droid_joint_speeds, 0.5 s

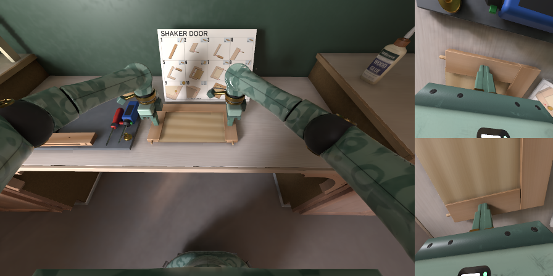R joints 78 8 -66 54 95 -111 -14, 623 -95 793, 1 0 -100, 100 -1 1, 0. L joints 87 27 -87 62 109 -96 -26, 626 214 793, 1 0 -100, 100 -1 1, 0. Torso joints 245. Base. Head 0 53. Camera 179 0 1271, 60 0 -80, 0 -100 0

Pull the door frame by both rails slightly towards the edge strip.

[0.04, 0.04, 0.01, 0.10, 0.09, -0.11, 0.11, 1.00, 0.09, 0.05, -0.01, 0.11, 0.09, -0.09, 0.11, 1.00, 0.000, 0.000, 0.000, 0.000, 0.00, 0.00]
